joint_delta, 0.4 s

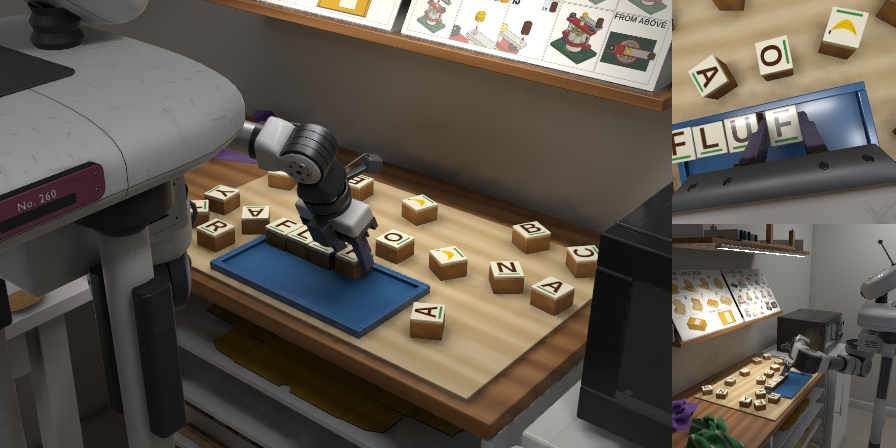R joints -70 104 82 142 100 76 -75, 632 -18 895, 44 -1 -90, -3 -100 -1, 39. Torso joints 551. Base. Camera -408 -843 1624, 69 57 -45, 64 -77 0

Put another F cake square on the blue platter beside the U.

R502498508499507498500509 B500500500
